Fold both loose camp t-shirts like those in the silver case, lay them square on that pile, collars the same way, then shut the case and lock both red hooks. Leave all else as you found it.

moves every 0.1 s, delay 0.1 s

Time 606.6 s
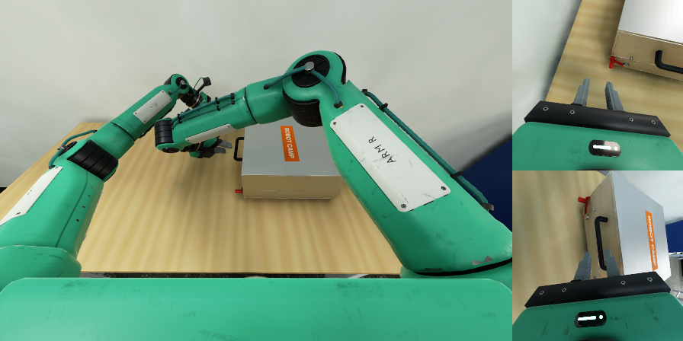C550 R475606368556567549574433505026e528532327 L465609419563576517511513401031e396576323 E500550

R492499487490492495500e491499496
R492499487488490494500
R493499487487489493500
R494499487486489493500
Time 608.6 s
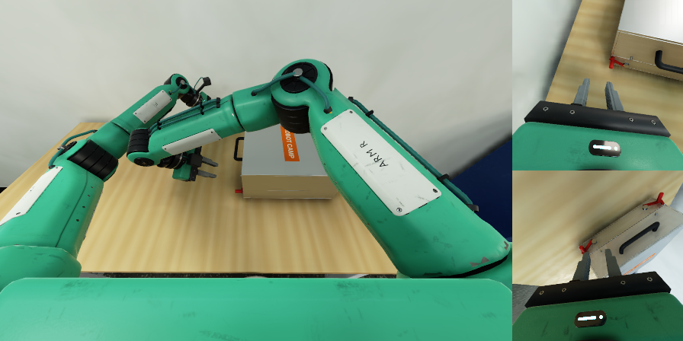C550 R467610343557577530508459591029e523535326 L465609419563576517511513401031e396576323 E500550

R503506489489491497500
R503505491491492497500
R503505492492493498500
R503503493494494499500
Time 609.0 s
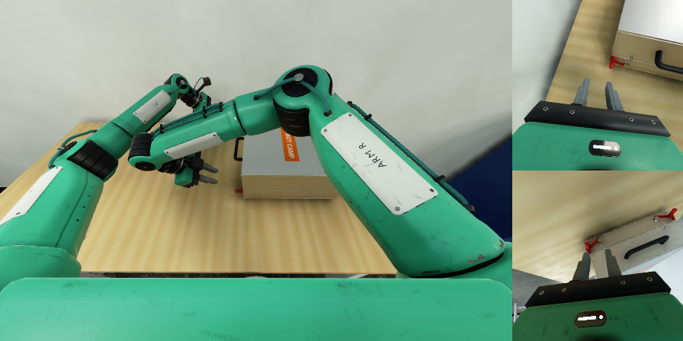C550 R468612339557578525493474596029e524537326 L465609419563576517511513401031e396576323 E500550

R503502495496496499500
R502500497
hold
R501499499500500500500
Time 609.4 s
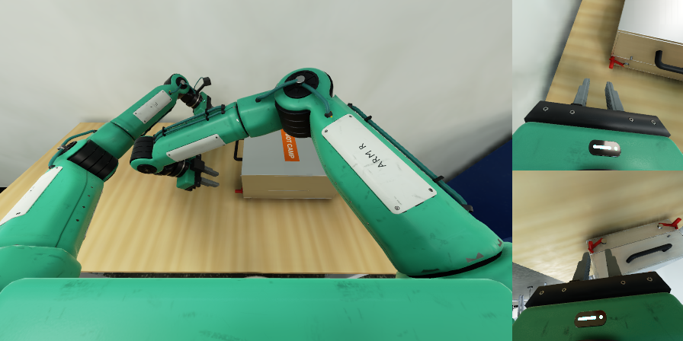C550 R469614338557579524487480597029e525538327 L465609419563576517511513401031e396576323 E500550

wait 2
R502500498502501501500 L504500498498501501500
R504501497503502502500 L507502497496502502500
R506503496505503502500 L511505496494503503500
R508504495507503503500e504496501 L513508496492503504500
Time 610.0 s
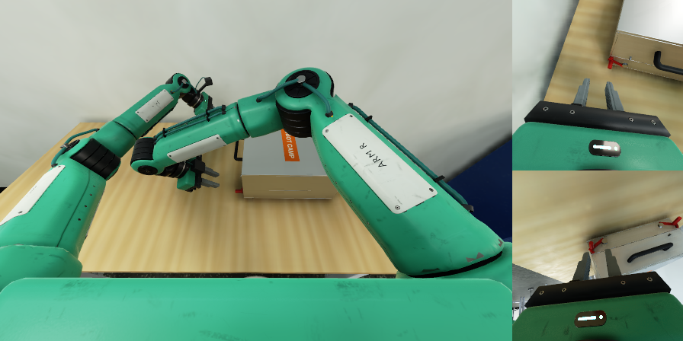C550 R469614337556579525488478597029e526538327 L466609419562577514509510401031e398575324 E500550

R509506495508504503500 L516511495490504505500
R510507496507504503500 L517511495490504505500
R510509496506504503500 L517512495491504504500
R510509497506503503500 L515513494493503504497
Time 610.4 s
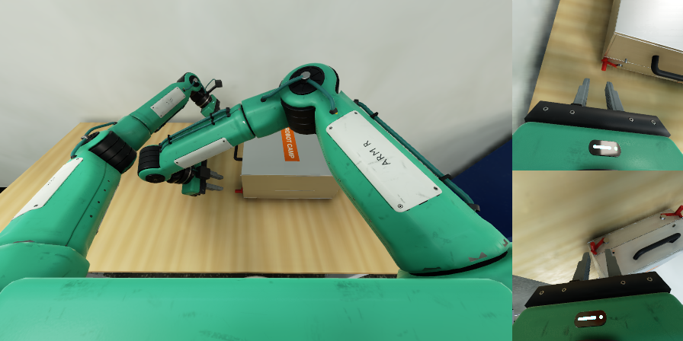C550 R473617336555578530494468594029e528537328 L472614417558582500504497400031e409573329 E500550

R510510497505503502500 L514513495494502504500
R511510497504502501500 L514513495495502503500
R511511498503501501500 L515513495
R511512499502501501500 L514514495499501501500
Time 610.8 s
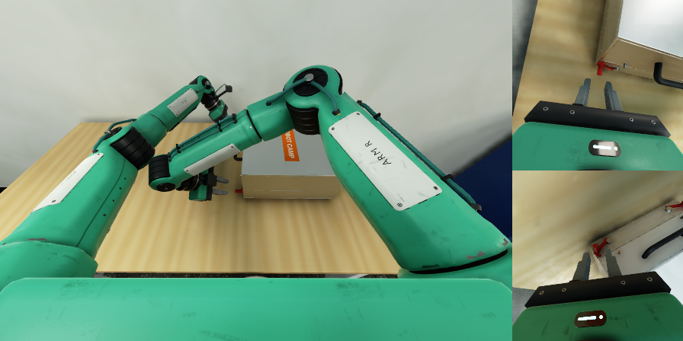C550 R477621335554578533500461592029e530538329 L478620416554584489500487401028e420572332 E500550

R511513501 L513515496
R511513503 L512515496
R511513505 L511515496
R510513506 L509514496
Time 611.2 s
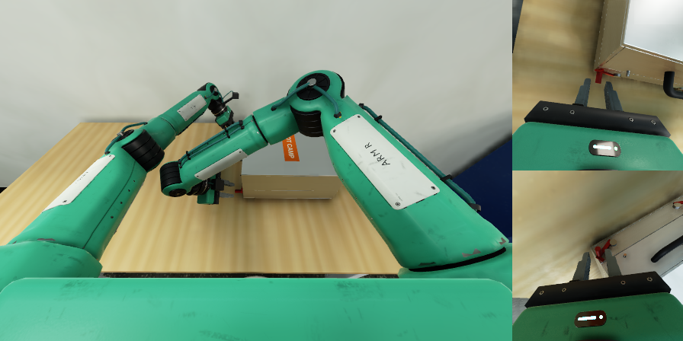C550 R481627335553577534501459591029e533541331 L483627415553584488499486401028e425575333 E500550

R508510506 L507510496
R506507504 L505507497
R504503501 L503503498
hold
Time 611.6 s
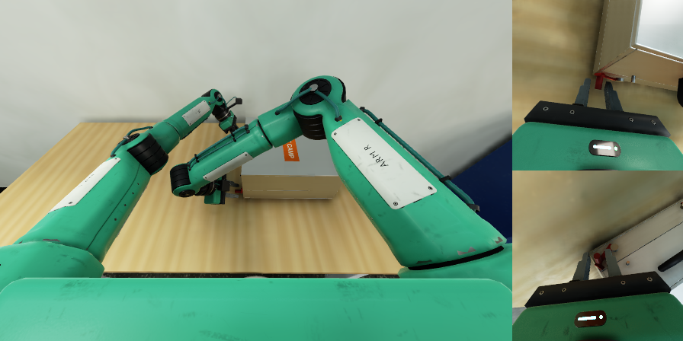C550 R484632338553577534501459591029e535543331 L486632414553584488499486401028e426577332 E500550

hold
hold
R500499499500500500496 L500498498500500500496
hold
R500500500500500500496 L500497497500500500496
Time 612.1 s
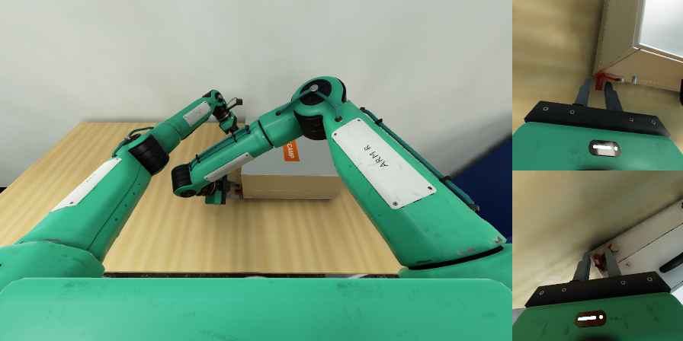C550 R484632338553577534501459591025e535543332 L486632414553584488499486401027e427578332 E500550

L500497497500500500496
R501499499500500500496 L500498498500500500496
R501499499e500499500 L500499498500500500496
R501499499500500501496e500499500 L501499498500500501496
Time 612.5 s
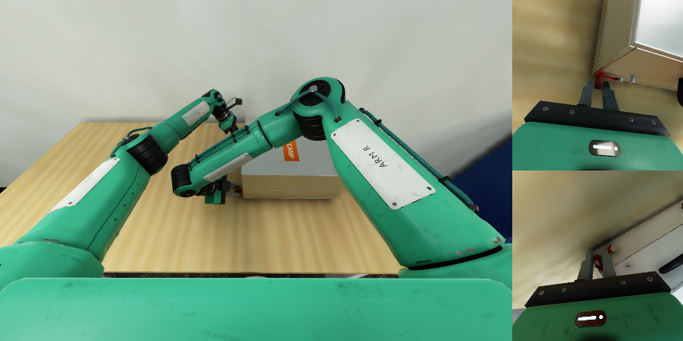C550 R484632338553577534501459591017e535544332 L486632414553584488499486401019e426578332 E500550

Re500499500 L501499498500500501496
R501499500500500500496 L501499499500500500496
L501499499500500500496
hold
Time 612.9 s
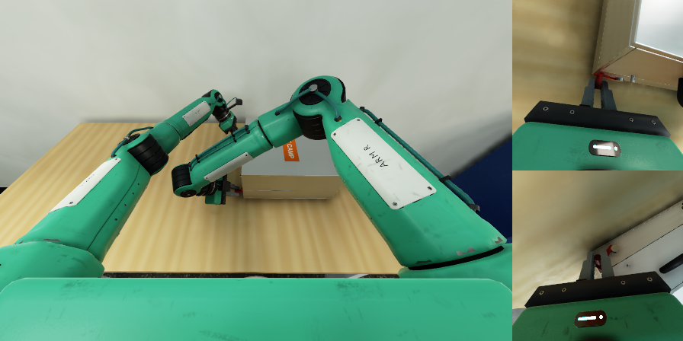C550 R484633338553578534501460592013e535543332 L486632414553584487499486401013e426578332 E500550

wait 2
L501498499
R501498500 L501497499501500500500
R501497501499500500500 L501496498502499500500
R502496501498500500500 L500495498503499500500
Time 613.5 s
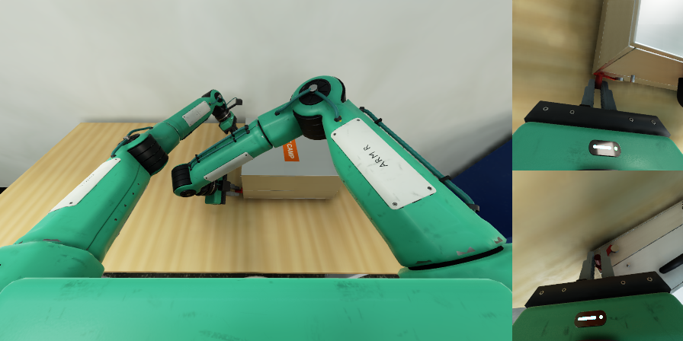C550 R484633338553578533501460592012e535543332 L486632413553584488499487401013e426578332 E500550

R502495502498500500500 L500494498504500499500
R502494503497500500500 L500493497504500499500
R502494503497500500500 L500493497504499500500
R502495504497500500500 L500493496503499500500
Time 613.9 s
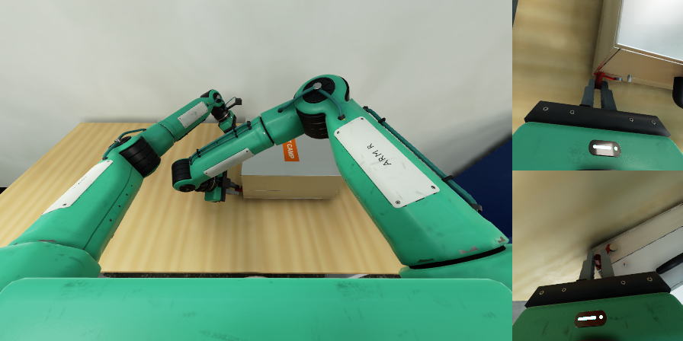C550 R484631339553580529501465594013e536543332 L486630413553585493499493400013e421579331 E500550

R502495504497500500500 L500494496503500500500
R502495505497500500500 L500494495503500500500
R502495505497500500500 L500495495503500500500
R502496505498500500500 L500496494503500500500
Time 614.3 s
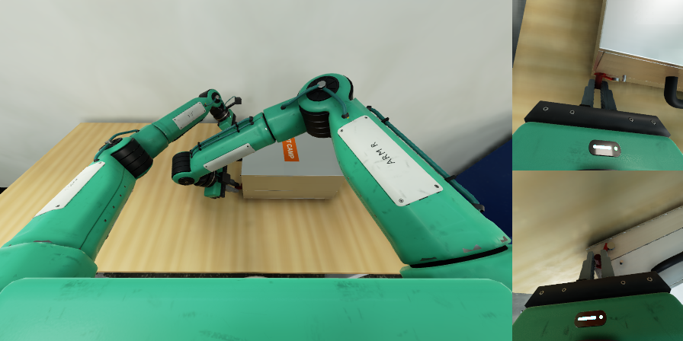C550 R484629340553581524501471596012e538542333 L486628412553585498500498400013e415579330 E500550

R502496505497500500500 L500496494503500500500
R502496506497500500500 L500496493503500500500
R502497505497500500500 L500497493502500500500
R502498505498500501500 L500498494502500500500
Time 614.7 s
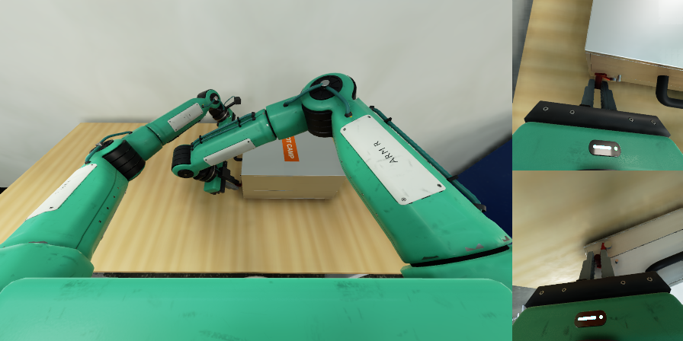C550 R484627341553582520501476597013e539542333 L486626411553585504500505400013e410579328 E500550

R502498504498500501500 L500500494502500500500
R502499504 L500500495
L500501495500500501500
R502500501500500500500
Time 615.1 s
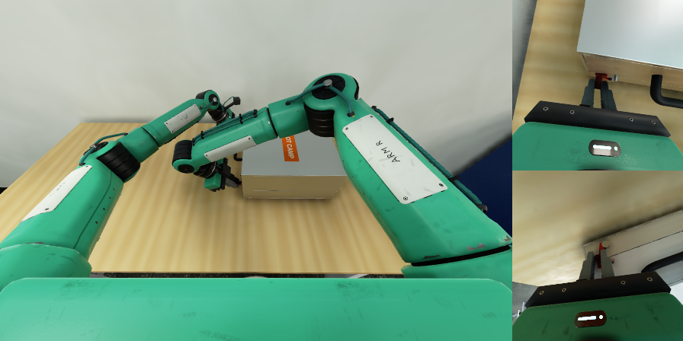C550 R484626343553583517501479598013e540542333 L486625410554584507500508400013e407580327 E500550

hold
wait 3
R502500501
R502500502500500500500 L500503496
R502500502499500500500
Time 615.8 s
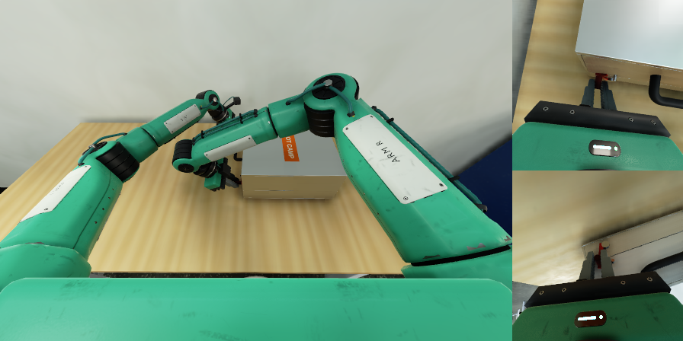C550 R484626343553583517501480598012e540542333 L486625410553584507500508400013e407580327 E500550

R503500502 L500503495499501501500
R503499503499500500500 L500503494500501501500
R503499504499500499500 L500503493
R503499504499501499500 L500504493500501501500
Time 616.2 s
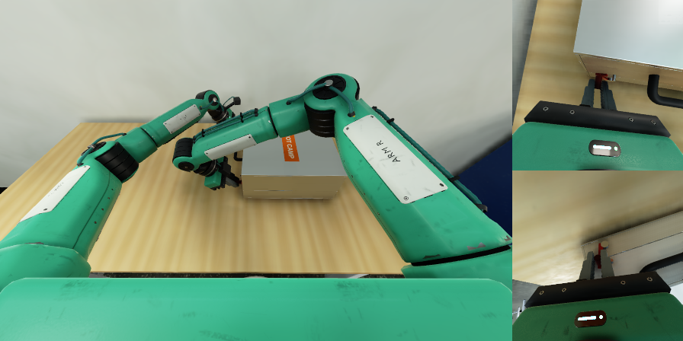C550 R484626343553584515501482598013e541543333 L486624409553584508500510400013e406580326 E500550

R503499503499500500500 L500504493500501501500
R503499503498500500500 L500504493500500501500
R503499503498500500500 L500504493500500501500
R503499503 L500504493500500501500
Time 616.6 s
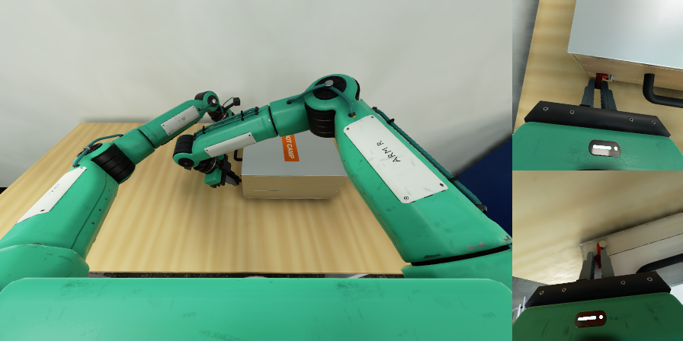C550 R484625344553584513501485599013e541543333 L486624408554584510499512401013e404580326 E500550

R503499504499500500500 L500504493501500501500
R503499504498500500500 L500504494
R503499503498500500500 L500505494500500501500
R503500502 L500505494501500501500
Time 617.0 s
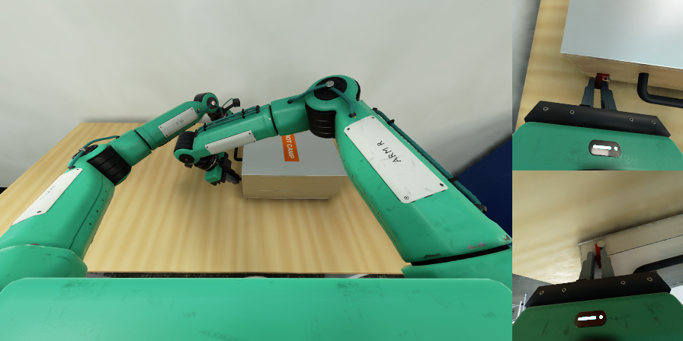C550 R484625346553584510501488599013e542543334 L486623407554583512499515401013e402580325 E500550

R503499503499501500500 L500505494
R503499503498501500500 L500505495501500501500
R503499503498500500500 L500505495501500501500
R503499504498500499500 L500504494501500501500
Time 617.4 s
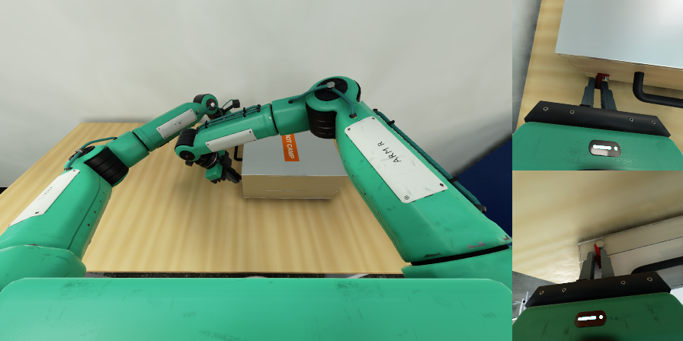C550 R484624347553585507501491600013e542544334 L486623406554583515499518402013e400581324 E500550

R501499499500500500500 L501499499500500500500
R502499499
L501499499
hold
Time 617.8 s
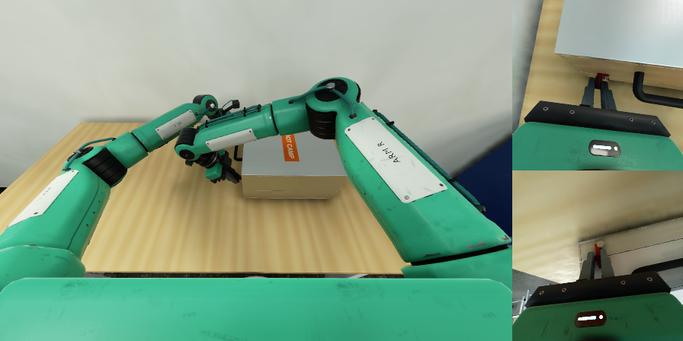C550 R484624346553585506501492600013e542544334 L486623405554583516499519402013e399581323 E500550

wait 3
R502500499499500499500
L501499498
L501499497
hold
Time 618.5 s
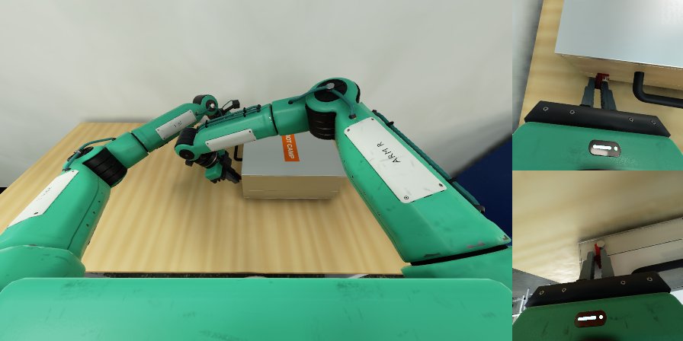C550 R484624346553584506501493600012e542545334 L486623405554583516499519402013e399581323 E500550

L501499496
hold
L501498495
R501499499 L501499498
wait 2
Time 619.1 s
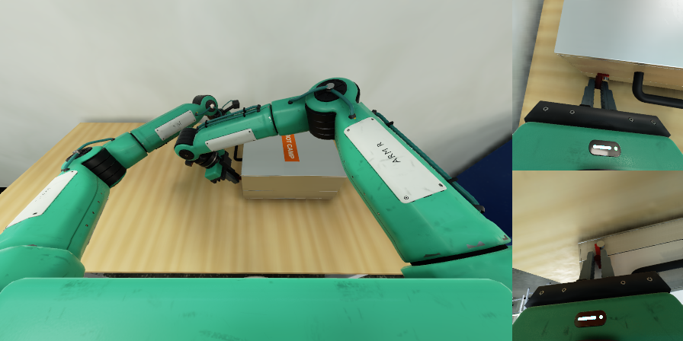C550 R484624346553584506501493600012e542544333 L486623405554583516500520402013e399581323 E500550

hold
hold
hold
R501499499500500500511 L501499498500500500511
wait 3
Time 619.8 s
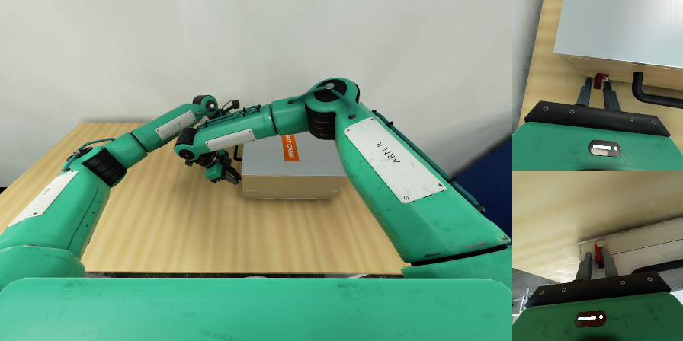C550 R484624346553584506501493600023e542545334 L486623405554583516500519402024e399581323 E500550

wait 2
R498496498 L499496499
R495493498 L496493498
R491489499 L492488497
R489486499500500500505 L489486497500500500505
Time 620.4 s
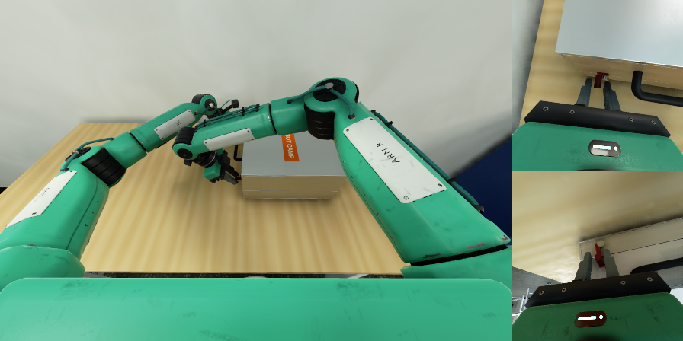C550 R483623346553584505501493600023e541544333 L485622405554583516500519402024e398580323 E500550

R488486498 L486486498
R489488497501500500505 L485487499500500500507
R490489497 L484488500499500499500
R490489496501500500505 L484488501499501498505
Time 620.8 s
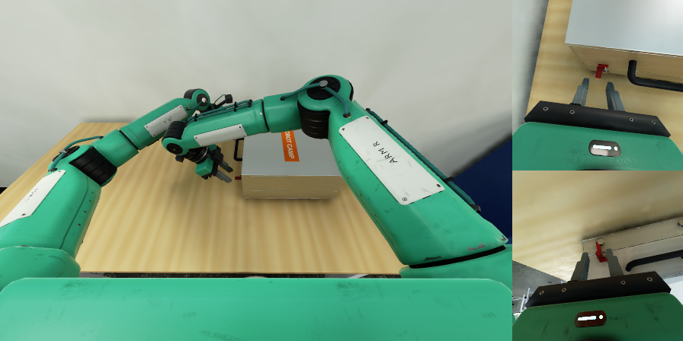C550 R478618346554584506501493600033e537542332 L479617404554583516500519402034e394578321 E500550

R490490495501500500500 L484489502499501497500
R491491495502500500505 L483490502499501496505
R492491494502500500500 L482491503498501494500
R492492493502500500504 L482491504498501493504
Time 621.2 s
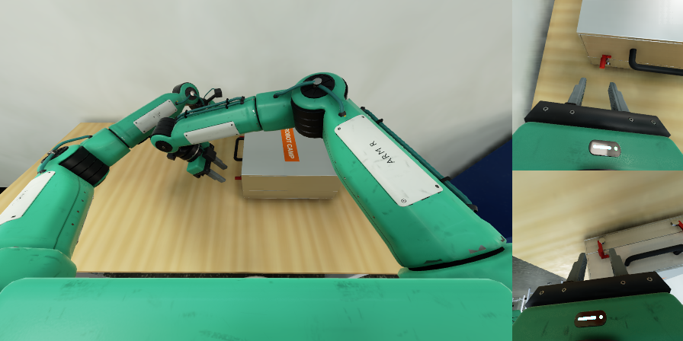C550 R473614344554584507501491600043e533541331 L472612406558580514499518402044e390577319 E500550

R493494493503500500500 L481492505498501493500
R495495494503500499500 L483493506498501493500
R497497495 L487496505498501494500
R498498496501500500500 L491497503499501495500
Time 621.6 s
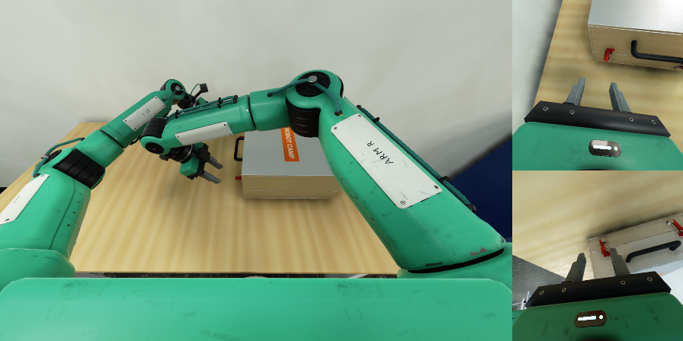C550 R470612342554583510501487599047e530539329 L464609408566574511500515401048e388578318 E500550

R500499497
R501499498501500500503e498499499 L499499499500500500503
Re498499499
hold
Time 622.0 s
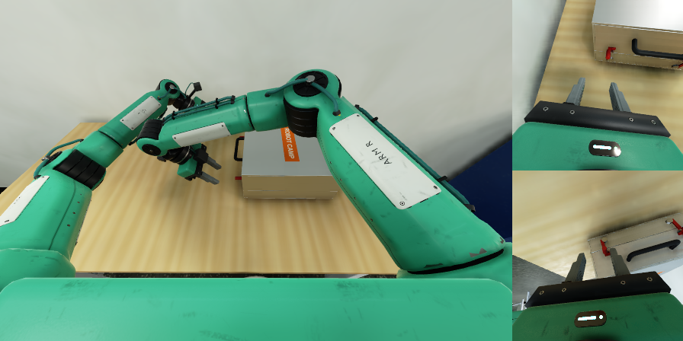C550 R470612341555583511501486599047e529539329 L461609409569571509499513401049e388579318 E500550

hold
hold
R502495493500500502500 L496495493501500501500
R503489487501499504508 L491490486501500503508
R505483480502499506500 L485485478501499505500
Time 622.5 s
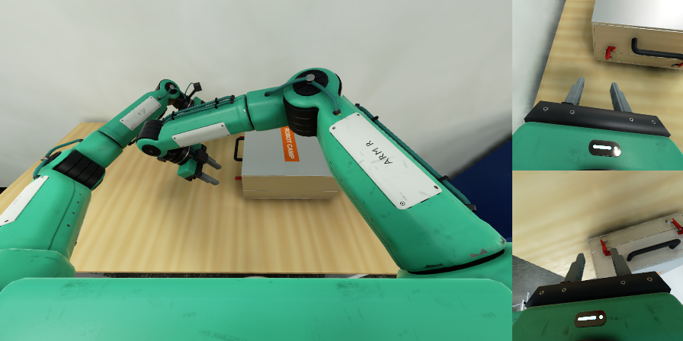C550 R470611340554584511501486599050e530538329 L460609408569572509499514401051e387579317 E500550

R506479475503499507506 L481482473502499507514
R507477472503498508500e519481502 L477482471502499507500
R507476472503498508506 L477481471502499507506
R507477472502499508500 L477481471502499507500
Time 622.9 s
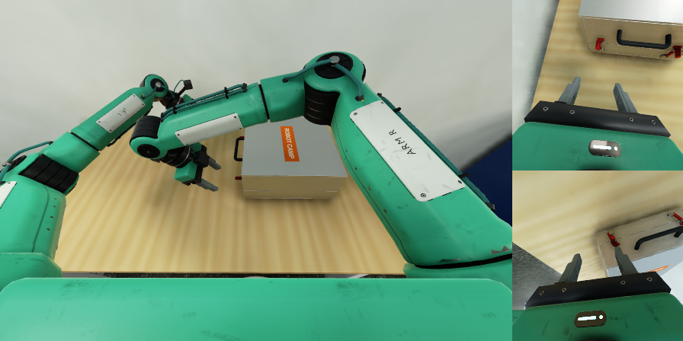C550 R472603331545588516500482598064e537531330 L452602398562578513500516401065e376575309 E500550

R506477472502499509506 L477481471502499508506
R507477472503499509500 L477482470501499508500
R506478473503498508503 L479482471501499507503
R505482477502499506500 L483485477501500505500
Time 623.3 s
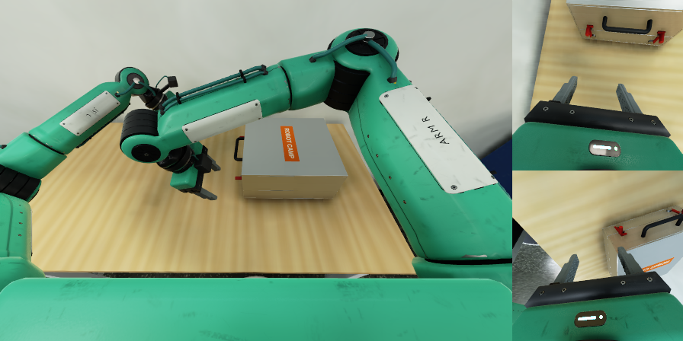C550 R474593319532592521501478598076e545524331 L442595386553583516499519402077e365569300 E500550

R504487484501499504500 L488489484501500504500
R503493492 L494494491
R502497497
hold
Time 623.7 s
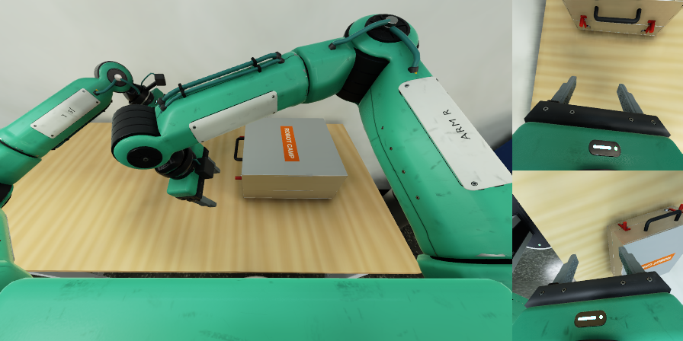C550 R476588313526594523500476597079e548521331 L436590379547586518499521402080e360566294 E500550

hold
hold
hold
hold
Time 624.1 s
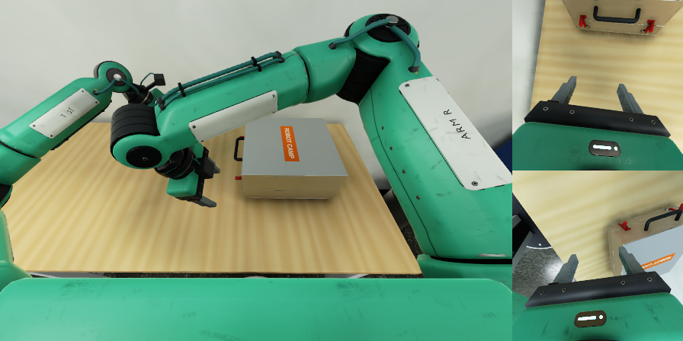C550 R476588312526594523500476597079e548521330 L436590379548586518499521402080e360566294 E500550

hold
hold
hold
hold
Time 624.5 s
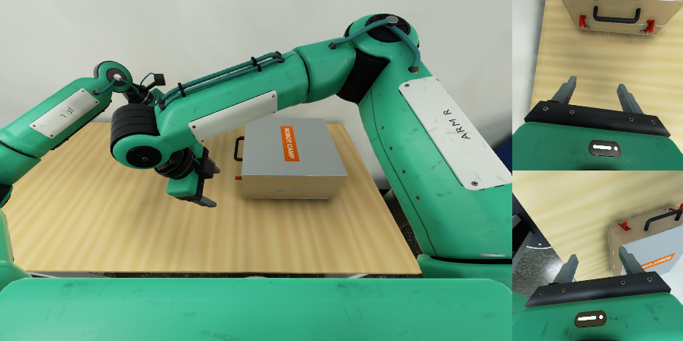C550 R476588312526594523500476597079e548521330 L436590379548586518499521402080e360566294 E500550

hold
hold
hold
hold
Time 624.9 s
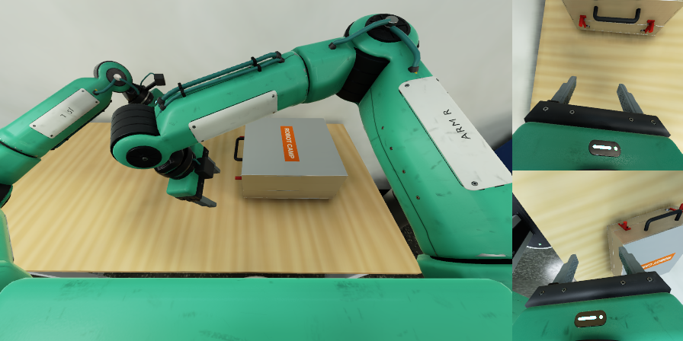C550 R476588312526594523500476597079e548521330 L436590379548586518499521402080e360566294 E500550

done
